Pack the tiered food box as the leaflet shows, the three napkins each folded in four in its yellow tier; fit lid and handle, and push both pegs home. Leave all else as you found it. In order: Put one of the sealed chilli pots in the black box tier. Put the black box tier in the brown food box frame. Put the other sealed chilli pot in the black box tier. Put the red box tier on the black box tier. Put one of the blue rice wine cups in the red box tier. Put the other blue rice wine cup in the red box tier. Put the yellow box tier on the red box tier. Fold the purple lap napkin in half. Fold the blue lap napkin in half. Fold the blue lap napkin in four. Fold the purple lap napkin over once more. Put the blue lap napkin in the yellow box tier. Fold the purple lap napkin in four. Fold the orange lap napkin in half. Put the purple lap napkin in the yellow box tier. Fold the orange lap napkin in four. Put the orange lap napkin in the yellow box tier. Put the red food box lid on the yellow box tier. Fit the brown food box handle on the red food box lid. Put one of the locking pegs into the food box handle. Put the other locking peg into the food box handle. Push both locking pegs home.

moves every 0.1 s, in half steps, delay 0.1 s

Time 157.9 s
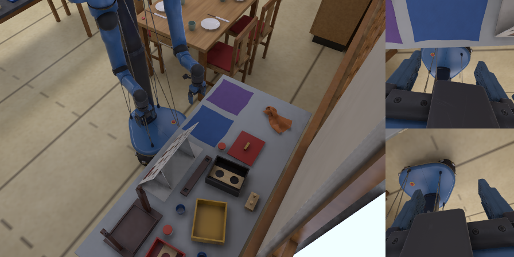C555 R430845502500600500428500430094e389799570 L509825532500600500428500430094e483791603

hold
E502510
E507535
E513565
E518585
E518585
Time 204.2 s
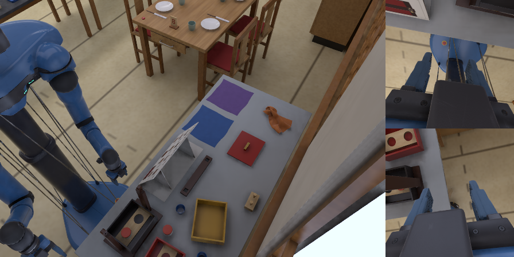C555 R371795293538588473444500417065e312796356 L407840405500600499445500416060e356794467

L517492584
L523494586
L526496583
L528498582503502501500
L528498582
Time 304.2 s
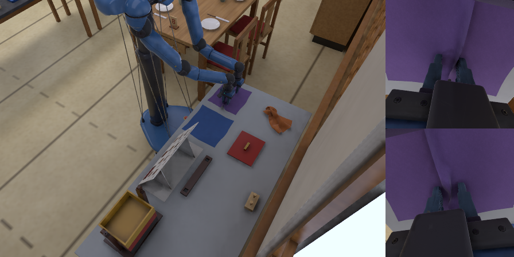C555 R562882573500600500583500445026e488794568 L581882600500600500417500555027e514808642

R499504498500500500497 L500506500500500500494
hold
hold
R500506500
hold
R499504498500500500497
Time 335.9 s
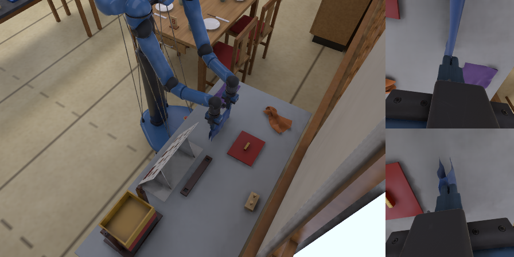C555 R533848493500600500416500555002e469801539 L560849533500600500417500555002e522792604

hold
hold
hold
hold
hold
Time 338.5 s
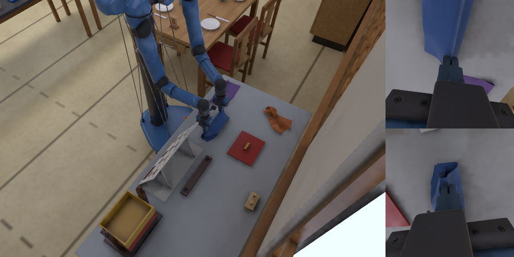C555 R522865500510599494417511555002e453808551 L549865541509599494417511555002e511802617

R480520510493500493500 L480520513496500491500
R479518511493500493500 L481520515496500491500
R479516511493500490500 L480518513493500490500
R479516511492502488500 L480516513492500488500
R478514514492502488500 L479514516492500488500
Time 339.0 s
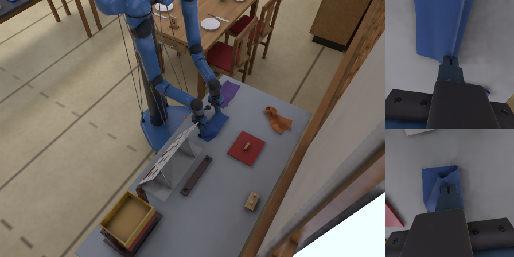C555 R516871504518598488419522554002e441811560 L544871544518598488418522554002e505807627

R478514514492500488500 L479514516492500488500
R477514513491500487500 L478514514491500487500
R477514513491500487500 L478514514493500486500
R478512514492500488500 L478512514494500487500
R478512514491500489500 L479512516492500488500
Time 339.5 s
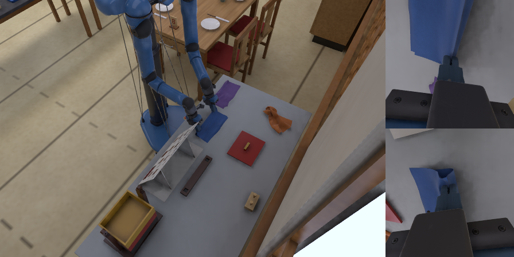C555 R510875508530594481422535552002e430811568 L538875548530594481422535552002e499810637

R479512511491500489500 L479512516492500488500
R480510513493500490500 L478510514493500490500
R480508513495500492500 L480508513495500492500
R479506511496500493500 L480508513496500493500
R480504510497500495500 L482506512497500495500
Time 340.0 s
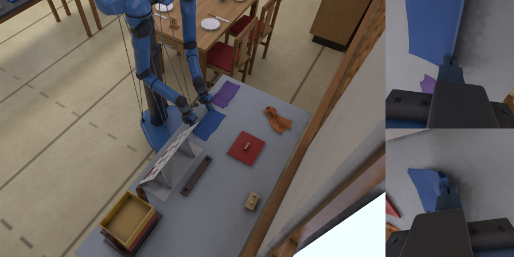C555 R505878511538589475426545549002e421809575 L532878552538589475426545549002e497811645

R482504509497500495500 L484504513498500497500
R485504510 L486502512498500497500
R487504509498502497500 L487504509499500496500
R489504505498502497500 L490504507499500496500
R492502503 L492502505
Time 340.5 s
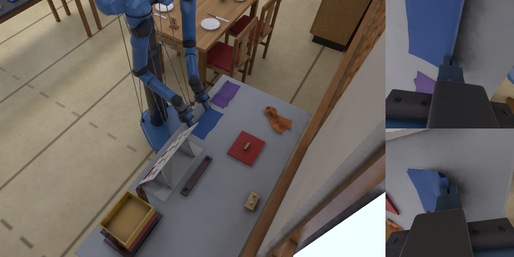C555 R501879514541587474427549549002e417808579 L528879555541587473427549548002e496811648

R497500502497500499500
hold
R500500500500500500500 L501500502
hold
hold
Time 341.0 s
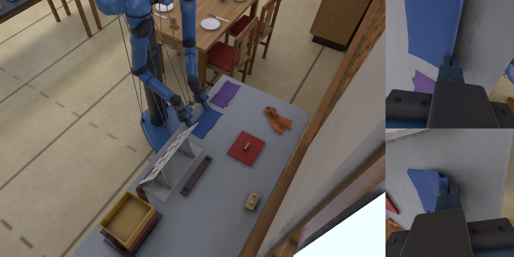C555 R500879515542587473428550548002e416808580 L527879555541587473428550548002e496811649

R499500498500500500510 L500500500499498498510
R499498498500500500504 L500498500499498498504
R500498500500500500506 L501498502500500500506
hold
R498498501 L500498500
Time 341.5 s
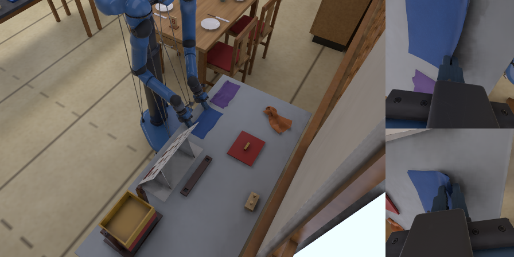C555 R500879514542587473428550548005e416808580 L527879556542587473428550547002e496811649

hold
R500500500500500500504 L500498500500500500509
R500500500
R500498500500500500506 L498498501500500500505
R498496501 L498498501501500502500
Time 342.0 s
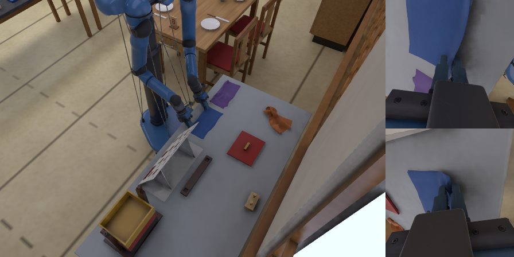C555 R500879515542587473428550548016e416808580 L527879556542587473427550547016e496811650

R497496502501500502505 L498498501501500502505
R497498502501500504500 L497496502501500502500
R497496502501500504504 L495496503502500503505
R495494503502500503500 L495496503503500505500
R493494504503500505503 L493494504503500505500
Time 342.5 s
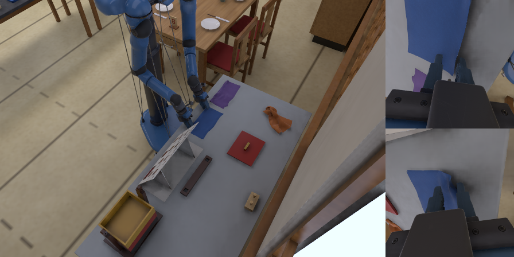C555 R499878515540588473427548548025e416808580 L526878556540588474427548548026e496811650

R490494507504500507500 L490492507504500507500
R488492508505500508503 L488490508505500508505
R487490509505500508500 L487490509505500508500
R488490508505500508503 L487492509505500508503
R487492509505500508500 L486492507505500508500
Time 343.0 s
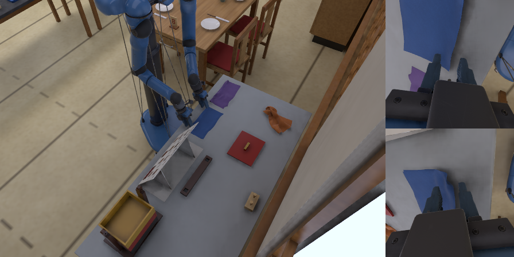C555 R496876517534591477424541550031e415808580 L524876558534591478424541550031e496811650

R488488508505500508503 L487488506505500508503
R487478509508500512500 L487478509507500510500
R487470509509500513500 L487470509508500512500
R488468508508500512500 L488468508509500513500
R490470507508500512503 L490470507508500512503
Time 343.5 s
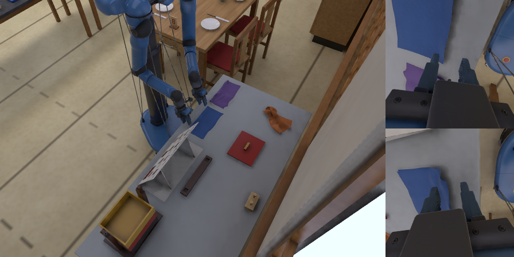C555 R493871519525595483420530553037e416808579 L520871560526595483420531552037e496811649

R492474505507500510500 L493474504507500510500
R495482503504500507500 L495482503504500507500
R497490502 L497490502502500503500
R498496501501500502500
hold
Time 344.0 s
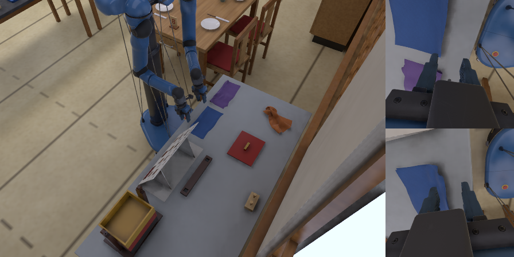C555 R491865521518598488419521554040e418809578 L518865562518598488418521554040e496811648

hold
R503500501498494501500 L505500504500494500500
R508500502499486503500 L511500510499486503500
R514500503499480503500 L518500512498480504500
R515500505499476503500 L522498515498478504500
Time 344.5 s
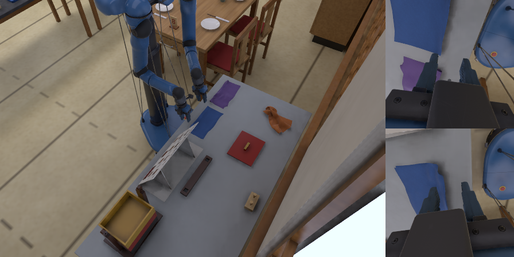C555 R491865521517598489416520550040e419809577 L519865563518598489416521549040e496811648

R518500505499474506500 L524498518499474506500
R520498506499470506500 L528500520499470506500
R520498506499468506500 L529500522501468504500
R519500507499470506500 L528500520501468504500
R518500505499470506500 L528498520498470504500
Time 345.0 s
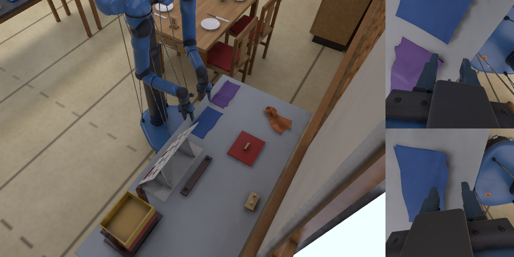C555 R497865522515599492404516522040e423810572 L527865568515599493404516522040e496811649

R518498505499468506500 L528498520498470504500
R520498506498468504500 L526500521499468506500
R520498506498470504500 L528500520499468506500
R518500505499470506500 L528498520499470506500
R519500504499470506500 L528498520499470506500
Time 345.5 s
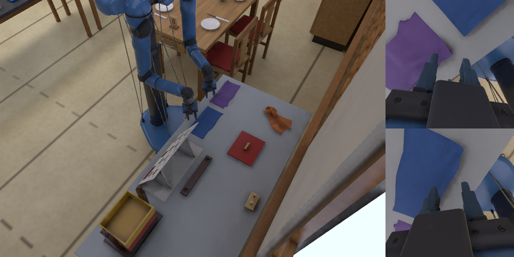C555 R502865524512599495401512493040e428811568 L535865574512599495401511492040e497811650

R519498504499470506500 L528500520498470504500
R519498504499468506500 L528500520498468504503
R518500505499468506500 L526498521499468506500
R519498507499470506500 L528498520499470506500
R520500506499470506500 L528500520499470506500
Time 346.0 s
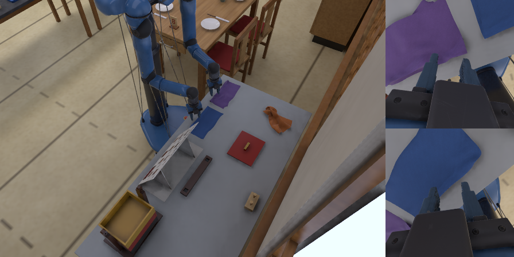C555 R507865525508600496406506466040e433811565 L542865579508600496406506466040e497811650

R522502505499470503500 L528500520501470504500
R522504505499468503500 L529502522501470504500
R523506506499468506500 L531506522499468503500
R528510506501470504500 L534512523499468503500
R530514506501470504500 L538518525501470504500
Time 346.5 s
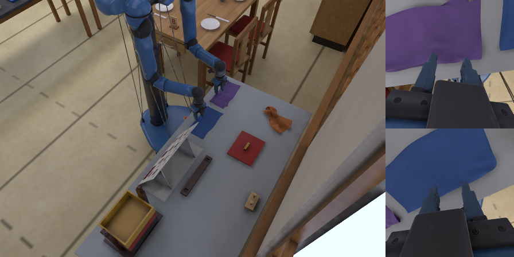C555 R514866526504600497422502437040e440811562 L551866585504600498422502437043e499811649

R533518507501470504500 L541520526502470503500
R535522506502470503500 L541524526502470503500
R532530505502472503500 L536530522502472503500
R525536505502478503500 L528536517502478503500
R514534503501488502500 L514532510501488502500
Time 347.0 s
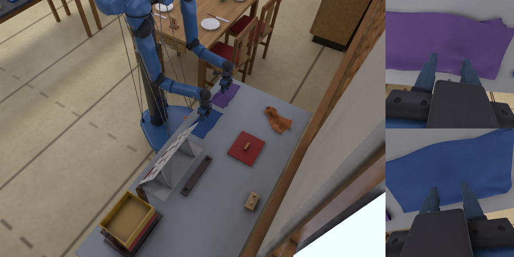C555 R522872528501600499441500419040e448810559 L561872591501600500441500419043e503811646

R503526501 L504524502
R500518500 L498520501
R498514501 L498514501
L500506500
L500502500
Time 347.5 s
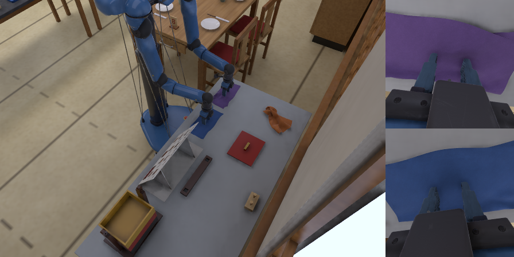C555 R524879528500600500445500416040e451809558 L563879592500600500445500416043e504810645

hold
R499500498
hold
R500502500
hold
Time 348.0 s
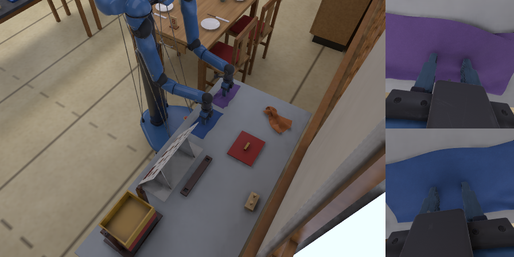C555 R524879528500600500445500416040e451810558 L563879592500600500445500416043e504810645

R500502500
R500504500
hold
hold
R500502500
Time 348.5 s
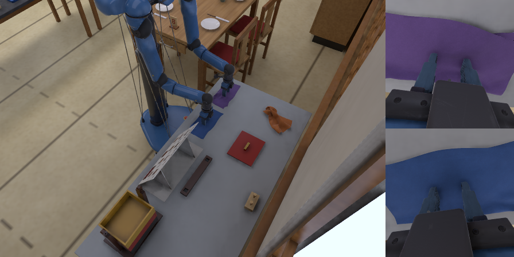C555 R524880528500600500445500416040e451809558 L563879592500600500445500416043e504810646

hold
R500502500
R500502500500500500497
R498502501
R498502501
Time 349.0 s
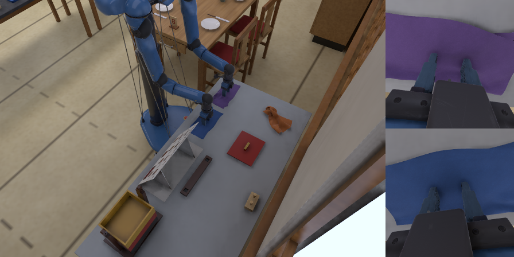C555 R524881528500600500445500416039e451809558 L563879592500600500445500416043e504810646

R500502500500500500496
hold
R500502500
R500502500500500500495
R500502500
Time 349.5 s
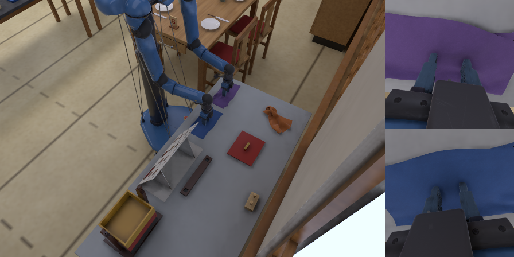C555 R524882528500600500445500416028e451809558 L563879592500600500445500416043e504810646

hold
R498504501
R498504501500500500494
hold
R500504500500500500496
hold
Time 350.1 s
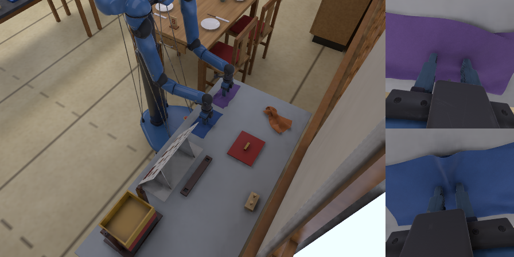C555 R524882528500600500445500416019e451809558 L563879592500600500445500416043e504810646

R500504500500500500494
hold
R498504501500500500496
hold
R500504500500500500497
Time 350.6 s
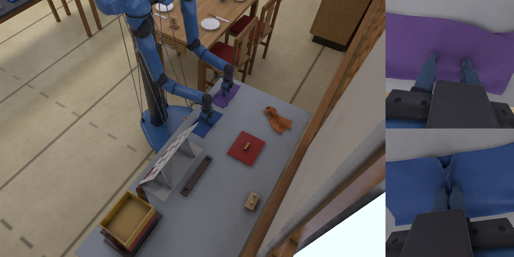C555 R524882528500600500445500416009e451809558 L563879592500600500445500416043e504810646

hold
R498506501500500500495
hold
R498504501
hold
